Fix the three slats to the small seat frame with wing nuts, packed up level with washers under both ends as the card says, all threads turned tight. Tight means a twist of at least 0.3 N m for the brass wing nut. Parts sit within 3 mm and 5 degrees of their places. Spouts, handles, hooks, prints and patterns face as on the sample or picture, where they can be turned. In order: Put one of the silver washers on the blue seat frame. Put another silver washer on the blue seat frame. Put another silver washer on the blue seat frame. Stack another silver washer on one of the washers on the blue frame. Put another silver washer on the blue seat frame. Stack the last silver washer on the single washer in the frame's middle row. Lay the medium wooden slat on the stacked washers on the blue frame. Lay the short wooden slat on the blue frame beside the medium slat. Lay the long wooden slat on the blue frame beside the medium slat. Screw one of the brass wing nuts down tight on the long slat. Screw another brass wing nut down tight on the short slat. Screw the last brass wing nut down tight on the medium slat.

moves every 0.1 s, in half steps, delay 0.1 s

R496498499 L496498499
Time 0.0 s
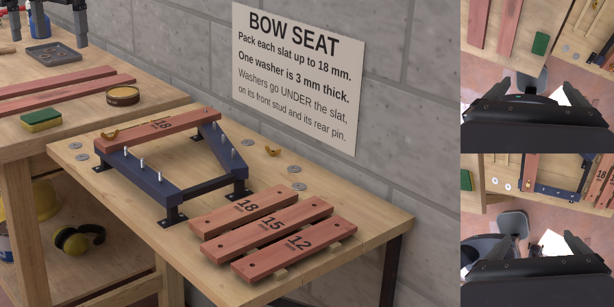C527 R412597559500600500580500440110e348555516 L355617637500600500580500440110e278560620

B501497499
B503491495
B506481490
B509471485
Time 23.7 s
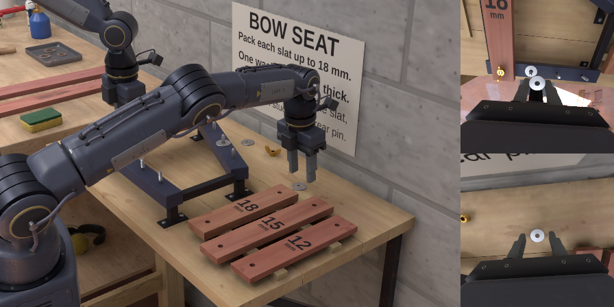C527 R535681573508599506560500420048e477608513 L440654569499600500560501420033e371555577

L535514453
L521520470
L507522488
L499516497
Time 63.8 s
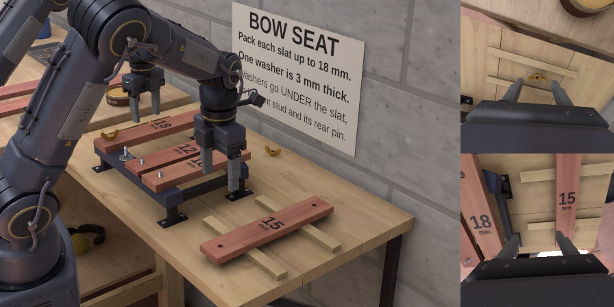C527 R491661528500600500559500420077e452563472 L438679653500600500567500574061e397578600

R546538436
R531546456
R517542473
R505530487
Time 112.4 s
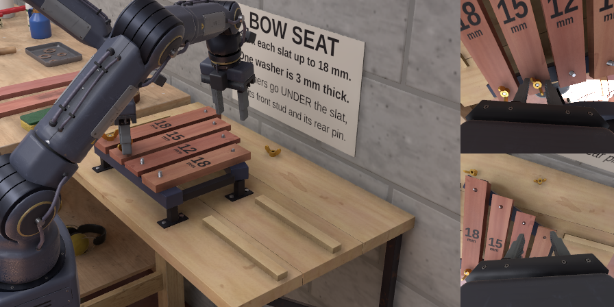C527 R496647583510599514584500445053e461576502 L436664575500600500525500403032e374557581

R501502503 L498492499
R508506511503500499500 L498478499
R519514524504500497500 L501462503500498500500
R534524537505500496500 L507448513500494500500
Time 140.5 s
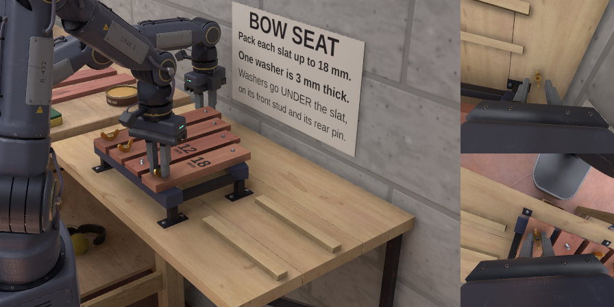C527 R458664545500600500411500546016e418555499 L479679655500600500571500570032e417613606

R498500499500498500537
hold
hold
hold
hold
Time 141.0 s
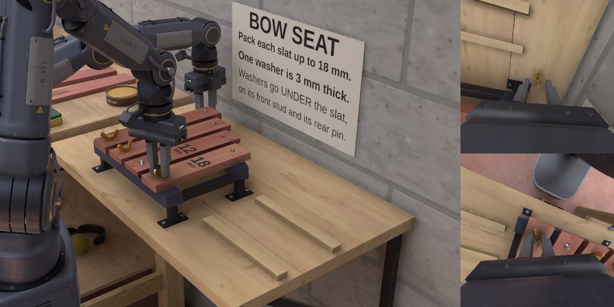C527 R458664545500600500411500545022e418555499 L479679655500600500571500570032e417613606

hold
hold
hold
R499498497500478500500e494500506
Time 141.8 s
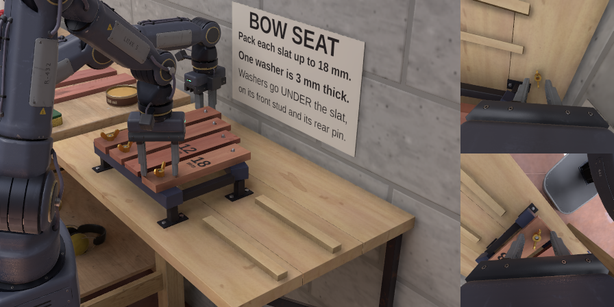C527 R458664545500600500401500490053e421555497 L479679655500600500571500570032e417613606

R498500499500382500500
R498498499500382500500
R499498497500382500500
R499500497500382500500
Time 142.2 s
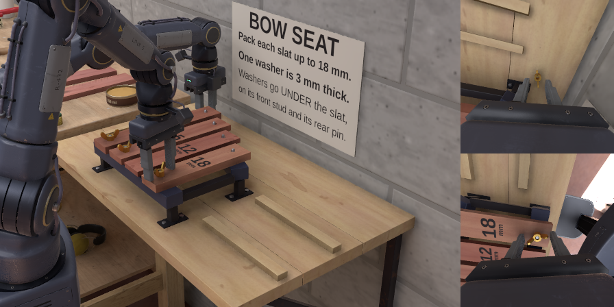C527 R458664546500600500446500416053e428555492 L479679655500600500571500570032e417613606

R498500499500382500500
R498498499500380500500
R498498499500382500500
R498498499500382500500
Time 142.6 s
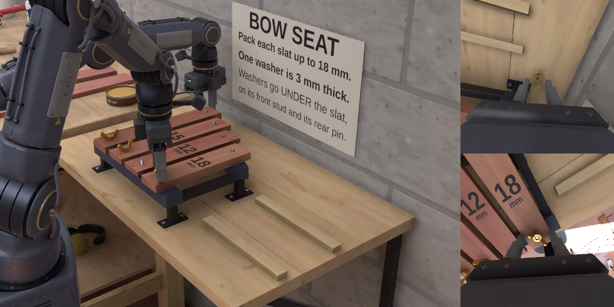C527 R458664545500600500532500405053e434556488 L479679655500600500571500570032e417613606

R499500497500384500500
R499500497500382500500
R498498499498382499500
R498498499498380499500
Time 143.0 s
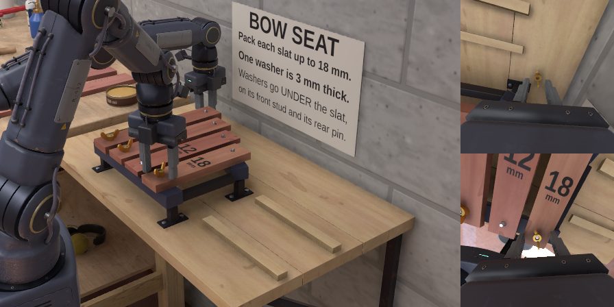C527 R458664545500600500594500465053e440558485 L479679655500600500571500570032e417613606

R498500499500382500500
R499500497500380500500
R498500499500382500500
R498498499500384500500
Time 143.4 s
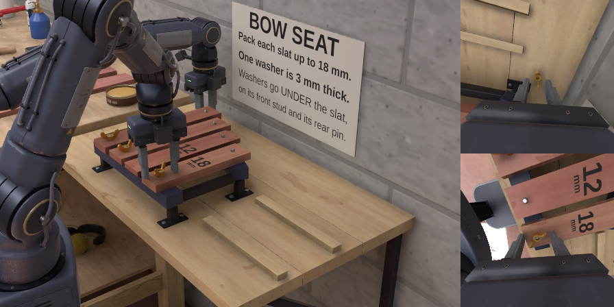C527 R458664545500600500586500552053e444560483 L479679655500600500571500570032e417613606

R498498499500382500500
R498498499500384500500
R498500499500382500500
R499500497500380500500
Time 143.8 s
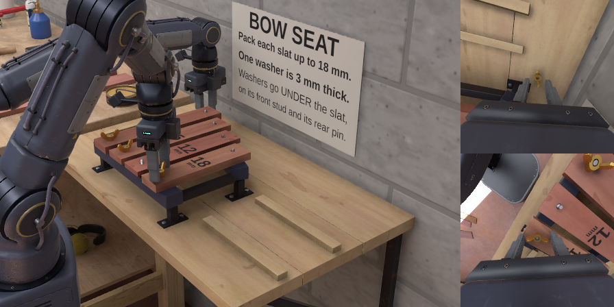C527 R458664546500600500514500599053e449562480 L479679655500600500571500570032e417613606

R499500497500380500500
R498498499500384500468
R498498499500384500500e519512494
R498500499500402500460
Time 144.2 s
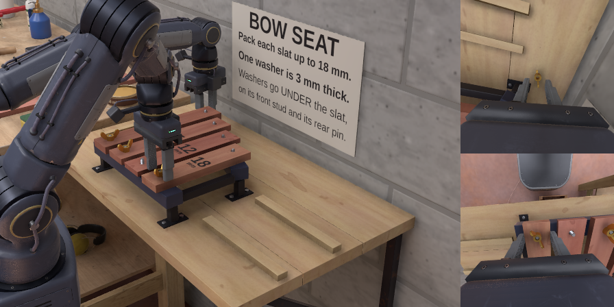C527 R458664545500600500431500573053e454565478 L479679655500600500571500570032e417613606

R498500499500450500460
R498498499500486500460
R498498499500500500462
hold
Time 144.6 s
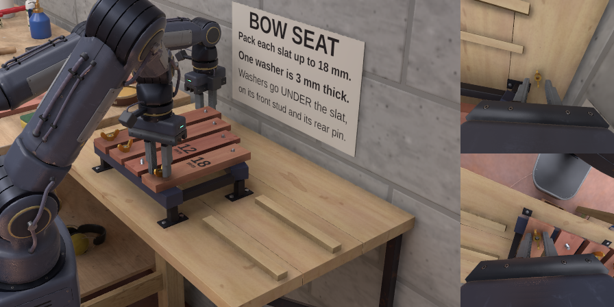C527 R458664545500600499411500546017e456566478 L479679655500600500571500570032e417613606

hold
hold
hold
R498500499502522501500
R498500499502568501500
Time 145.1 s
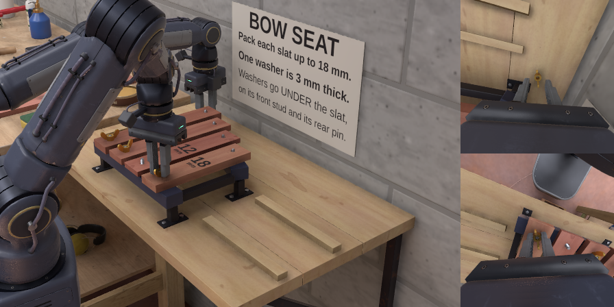C527 R458664545500600499411500546016e456566478 L479679655500600500571500570032e417613606

R498500499500606500500
R498500499500618500500
R498500499501618498500
R498500499501620498500
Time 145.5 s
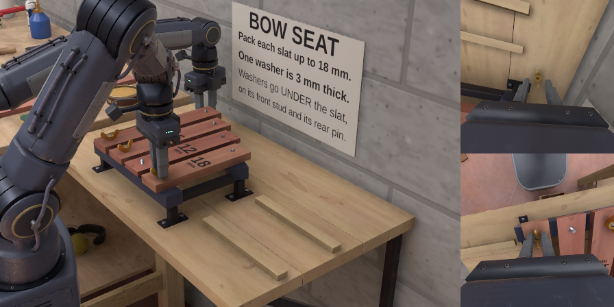C527 R458664545500600500459500591016e452564479 L479679655500600500571500570032e417613606

R498500499500618500500
R498500499500620500500
R498500499501620498500
R498500499501620498500
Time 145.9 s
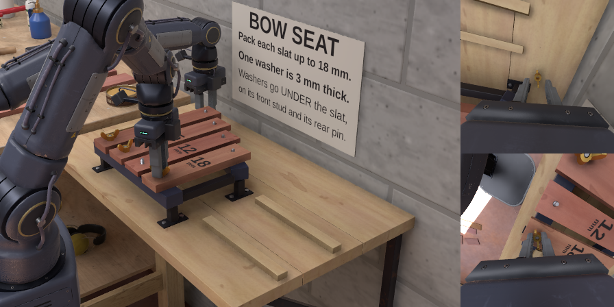C527 R458664545500600500546500589016e448561481 L479679655500600500571500570032e417613606

R498500499500618500500
R498500499500616500500
R498500499500616500500
R498500499500618500500
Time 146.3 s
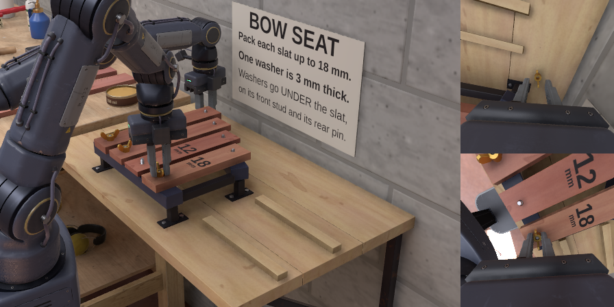C527 R458664545500600500598500519016e443559484 L479679655500600500571500570032e417613606

R498500499500618500500
R498500499500620500500
R498500499500618500500
R498500499500620500500
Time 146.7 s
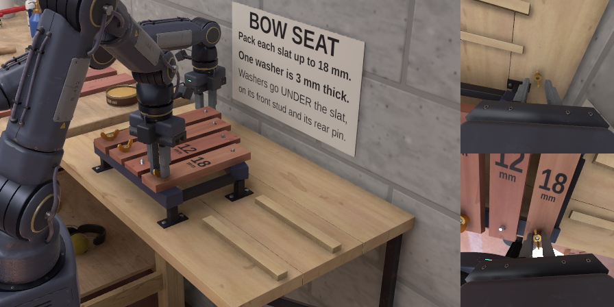C527 R458664545500600500577500436016e438557486 L479679655500600500571500570032e417613606

R498500499500618500500
R498500499500620500500
R498500499500620500500
R498500499500616500500
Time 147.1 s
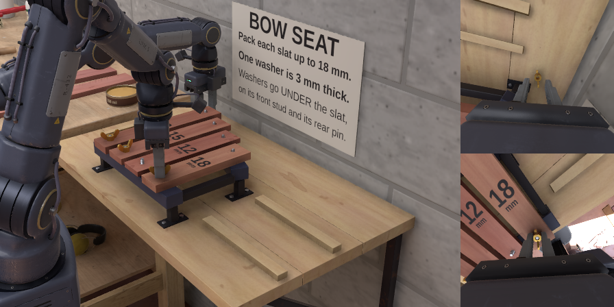C527 R458664545500600500496500400016e433556489 L479679655500600500571500570032e417613606

R498500499500620500500
R498500499500620500500
R498500499500616500500
R498500499500618500500
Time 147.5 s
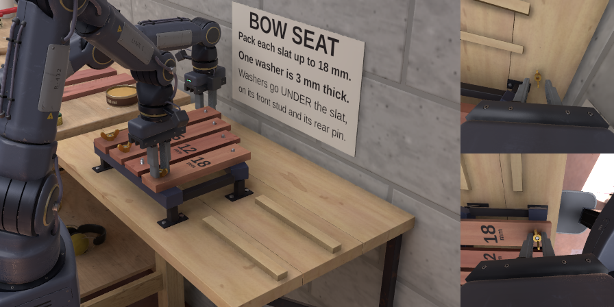C527 R458664545500600500420500440016e427555493 L479679655500600500571500570032e417613606

R498500499500618500500
R498500499500620500500e454504539
R498500499500596500500e449508543
R498500499500548500500
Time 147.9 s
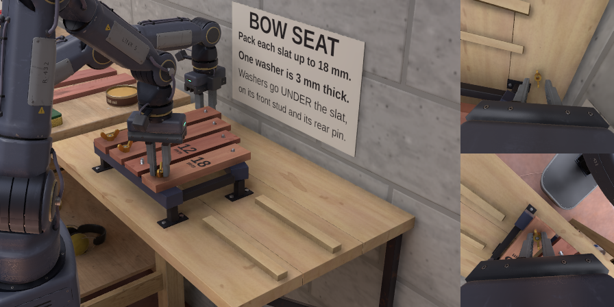C527 R458664545500600500403500526016e418555500 L479679655500600500571500570032e417613606

hold
hold
hold
R498500499500500500537
hold
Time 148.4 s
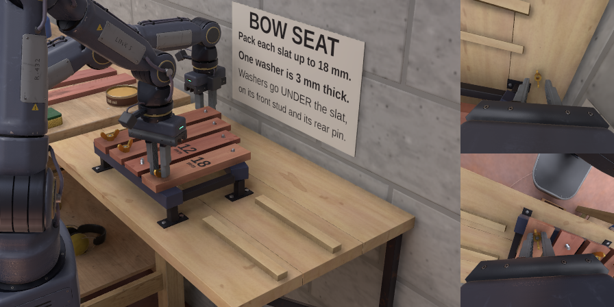C527 R458664545500600500411500545016e414556503 L479679655500600500571500570032e417613606

hold
hold
hold
R499498497
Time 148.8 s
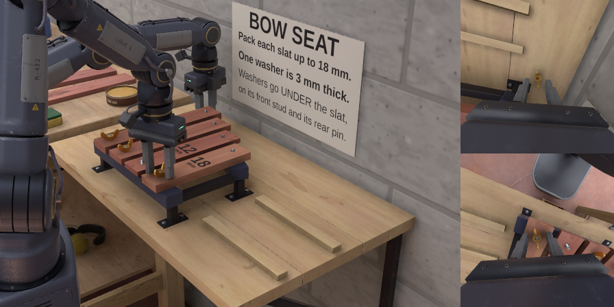C527 R458665546500600500411500546045e414556503 L479679655500600500571500570032e417613606

hold
hold
R499498497500476500500 L499502497
R499498497500430500500 L498514499
R498500499500396500500 L498524499502500501500
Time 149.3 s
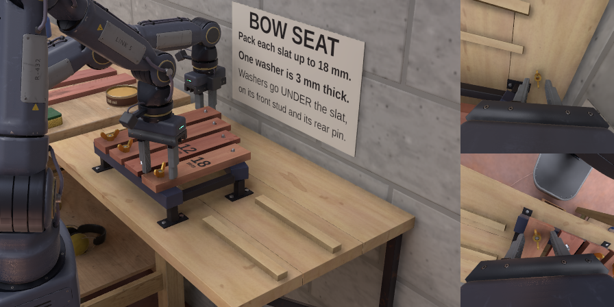C527 R458664545500600500408500539053e415556502 L479679655500600500571500570032e417613606

R498500499500382500500 L498528499
R499498497500384500500 L498524499
R499498497500382500500 L496522498
R498498499500380500500 L497518496
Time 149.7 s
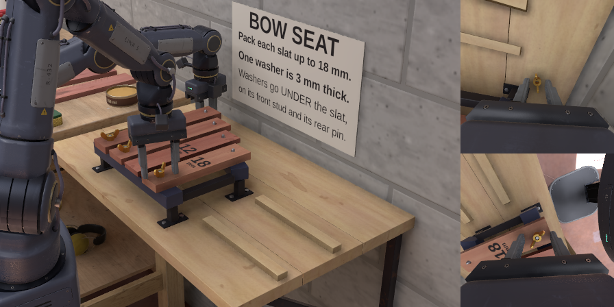C527 R458664545500600500409500459053e423555496 L479685655500600500571500570032e418616606

R498498499500382500500 L499510497
R499498497500382500500 L498504499
R499500497500380500500
R498500499500380500500
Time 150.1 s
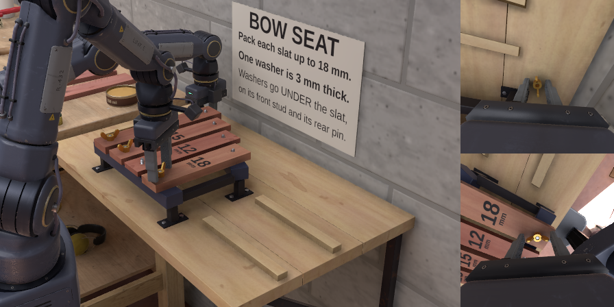C527 R458664545501600500475500403053e430556491 L479687655500600500571500570032e418617606

R498500499499384502500
R498498499500382500500
R498498499500380500500
R496500498500382500500
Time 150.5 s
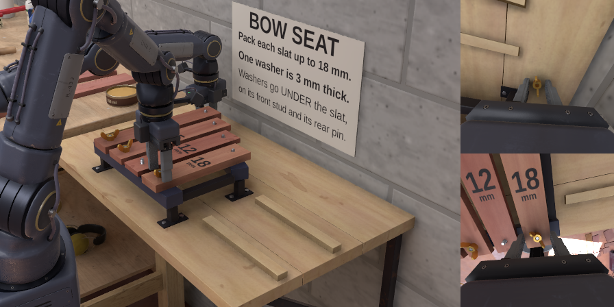C527 R458664546500600500561500421053e436557488 L479687655500600500571500570032e418617607

R498500499500382500500
R499498497500382500500
R499498497500380500500
R498498499500382500500
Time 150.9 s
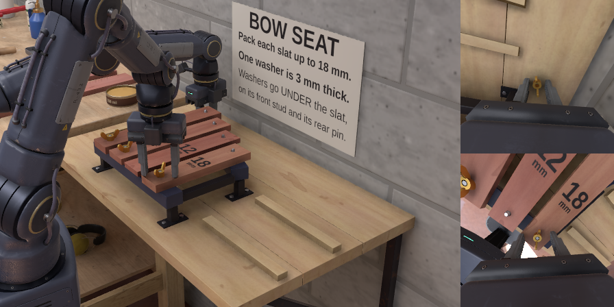C527 R458664545500600500600500498053e441559485 L479687655500600500571500570032e418617607

R498500499500382500500
R498500499501382498500
R498500499501382498500
R498498499500382500500
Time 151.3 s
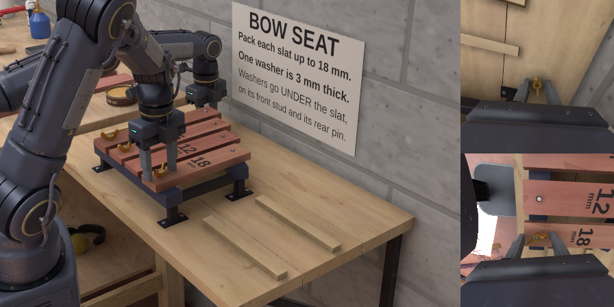C527 R458664545500600500564500577053e446561482 L479687655500600500571500570032e418617607

R498498499500380500500
R498498499500382500500
R498500499500382500500
R498500499500382500468e519510494
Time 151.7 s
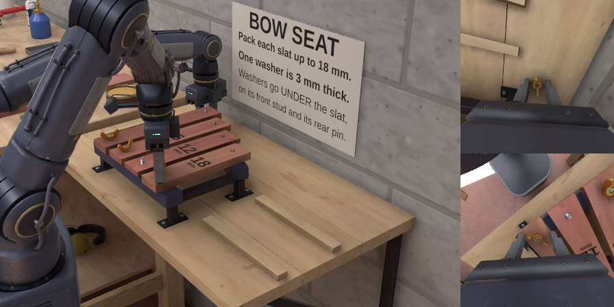C527 R458664545500600500480500598053e451563480 L479687655500600500571500570032e418617607

R498500499500382500500
R498498499501404498460 L496502498500500500468
R499498497500450500460
R499500497500486500462
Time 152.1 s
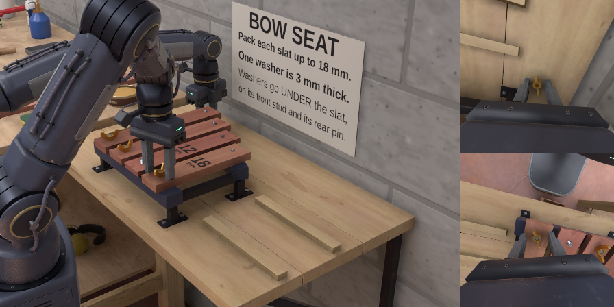C527 R458664545500600500414500552038e455565478 L479687655500600500571500570032e418617607

R498500499
hold
hold
R498500499500522500500
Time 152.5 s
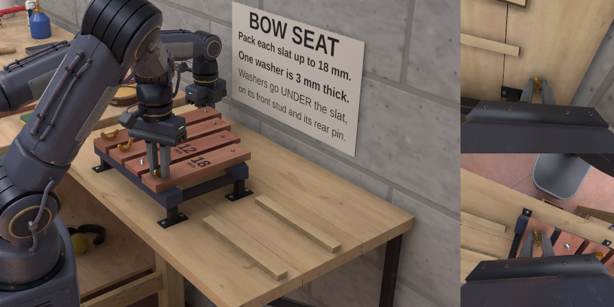C527 R458664545500600500411500546016e455566478 L479687655500600500571500570016e418617607

R498500499500568500500
R498500499500604500500
R498500499500616500500
R500500500500620500500
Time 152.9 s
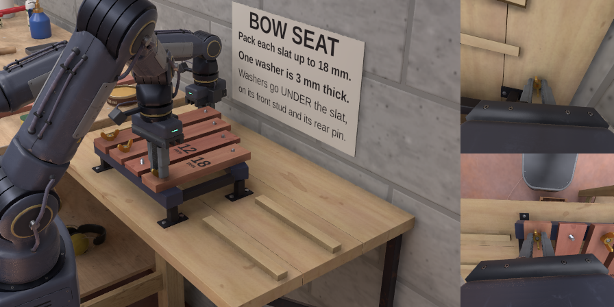C527 R458664545500600500439500579016e453564479 L479687655500600500571500570016e418617607

R500500500500618500500
R500500500500620500500
R499500497500616500500
R499500497500618500500
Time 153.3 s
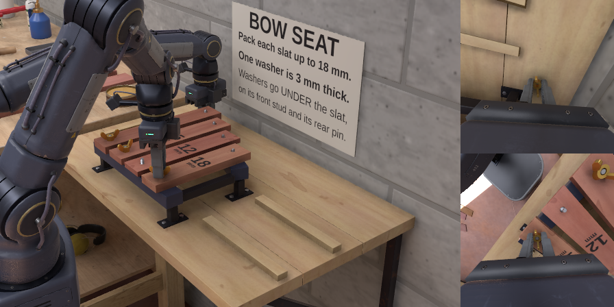C527 R458664545500600500524500597016e448561481 L479687655500600500571500570016e418617607

R499500497500620500500
R499500497500620500500
R499500497500616500500
R499500497500616500500
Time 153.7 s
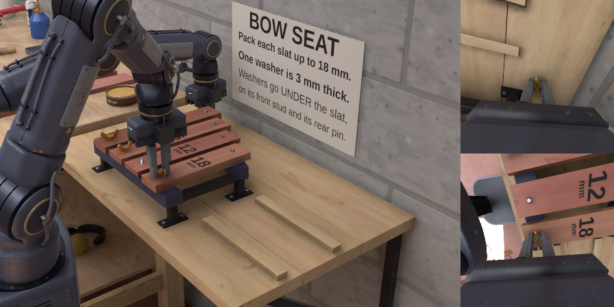C527 R458664546500600500591500541016e443559484 L479687655500600500571500570016e418617607

R499500497500616500500
R497500496500620500500
R496500498500620500500
R498500499500620500500
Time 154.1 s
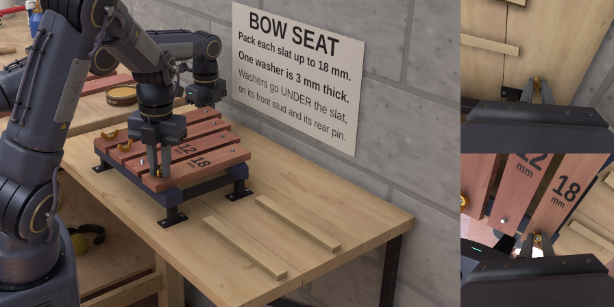C527 R458664545500600500590500457016e439558486 L479687655500600500571500570016e418617607

R498500499500620500500
R498500499500598500500
R498500499500556500500
hold
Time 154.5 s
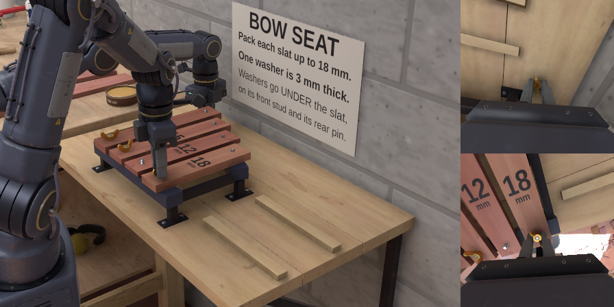C527 R458664545500600500533500406017e434556489 L479687655500600500571500570016e418617607

hold
R498500499500510500515
hold
hold
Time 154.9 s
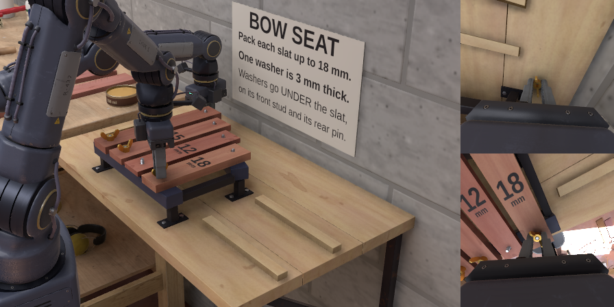C527 R458664545500600500527500404017e434556489 L479687655500600500571500570016e418617607

hold
hold
hold
R498498499 L498500499
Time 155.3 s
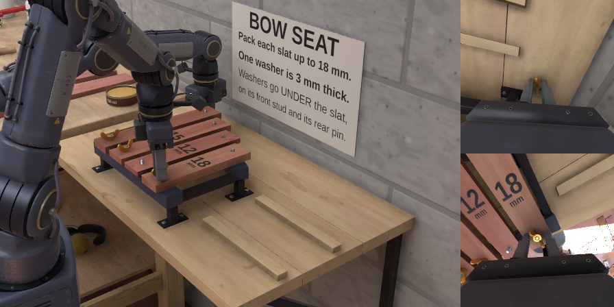C527 R458665545500600500524500403032e434556489 L479687655500600500571500570016e418617607

R498488499 L498490499
R499474497501500498513 L498474499
R504454489501496498500 L498444495
R512438479500492500500 L496420491
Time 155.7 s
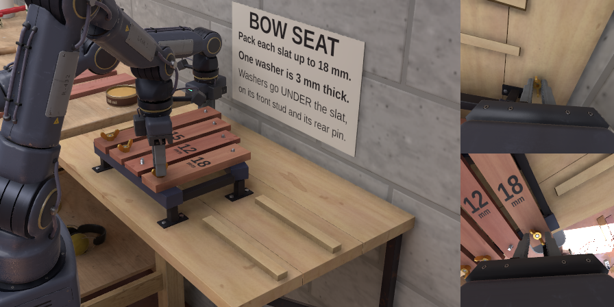C527 R458661545501600500523500403032e433556488 L479684655500600500571500570016e418616607

R526440457500486500500 L493404485
R542454436500482500500 L490400476
R550470420500478500500 L486404463500496500500
R554480413500476500500 L481412446500490500500
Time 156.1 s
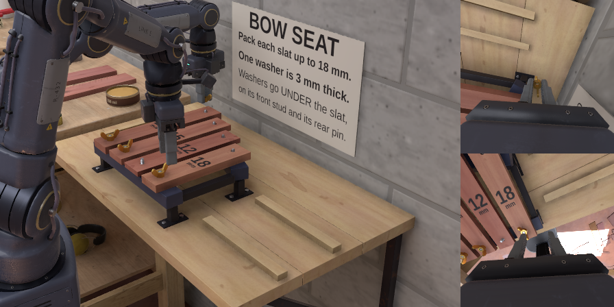C527 R465650535500600500534500406045e431554475 L478664651500600500571500570016e416606604

R554490413500476500500 L475432429500486500500
R552496417498476499500 L469458415500482500500
R547498427498480499500 L466478404499480502500
R535498444500486500500 L464492403499480502500e468430434
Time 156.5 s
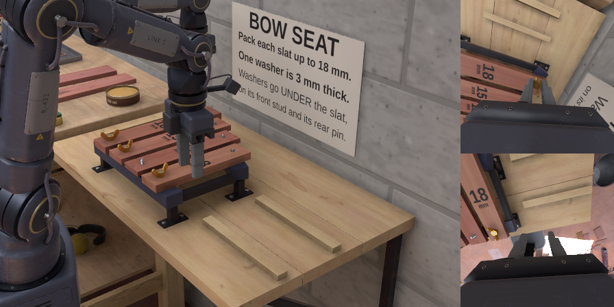C527 R477648517500600500551500414045e430555464 L472651635500600501562499578016e409584593

R526500462500492500500 L463498400500480500500e466438433
R515498476498496499500 L465500401500478500500
R504498489498498499500 L464500403499478502500
L463498405499478502500
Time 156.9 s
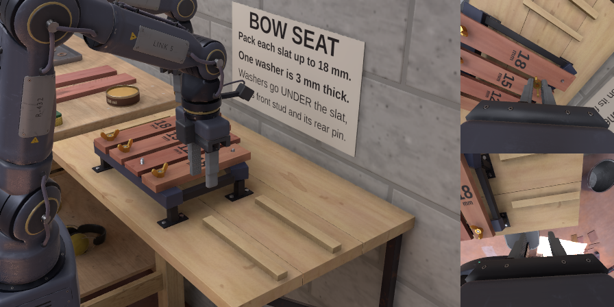C527 R482648509500600500555500417045e430555461 L465651614500600501548499588016e400570579

R498500499 L463498405500478500500
L464498403500478500500
L465498401500478500500
L465498401500478500500
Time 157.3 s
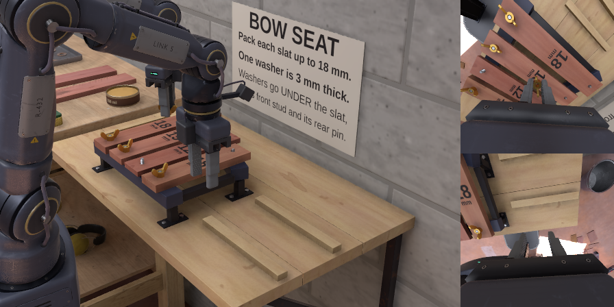C527 R482648509500600500556500417045e430555461 L458651593500600501533499594016e392561567

L464498400500480500500
R497498501 L463500405499480502500
L467500414499482502500
L472502423500486500500e475492459
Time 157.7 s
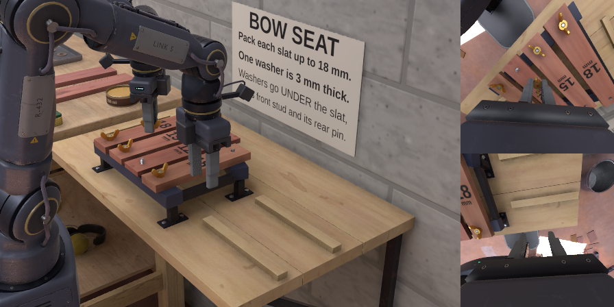C527 R482648509500600500556500417045e430555461 L450651571500600501518499598016e383557557

L478518445498490499500e491500454
L486534467498492499500e508508456
L493534485e514510467
L497524494500498500500e513508480
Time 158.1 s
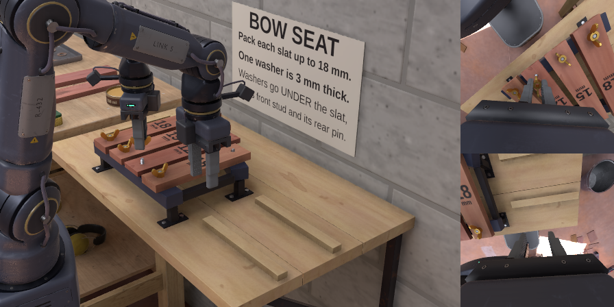C527 R482648509500600500556500417045e430555461 L446656561500600500510500599016e381557547

L498512499e508504489
hold
hold
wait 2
R497498501 L497500501
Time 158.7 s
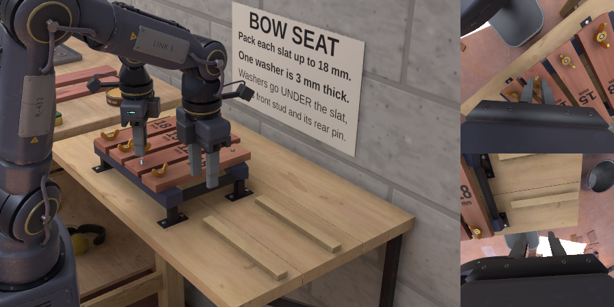C527 R482648509500600500556500417045e430555461 L447659560500600500510500600016e382558544

R498498504 L496500503
hold
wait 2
L500506500
L500512500
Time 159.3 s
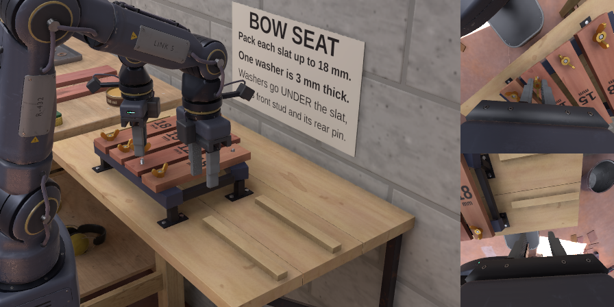C527 R482648509500600500556500417045e430555461 L446659560500600500510500600016e383558544

L500514500
L497510501
L497508501
L497508501
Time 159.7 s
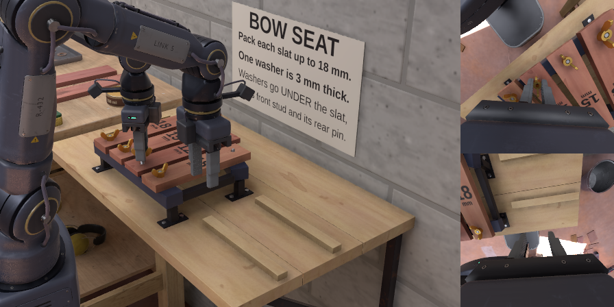C527 R482648509500600500556500417045e430555461 L447662560500600500510500600016e384559544

L497508501
L497506501
L498504499
L497502501
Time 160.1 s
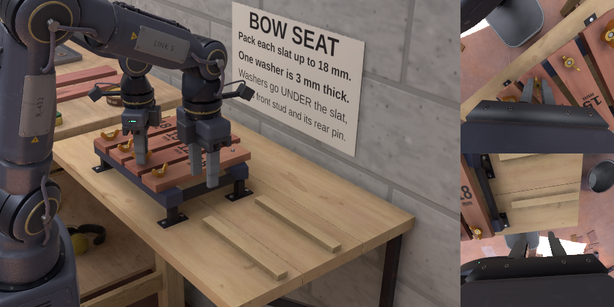C527 R482648509500600500556500417045e430555461 L447664560500600500510500600016e385559544

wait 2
L497502501500548500500
L497502501500596500500
L497502501500612500500
L497500501500618500500
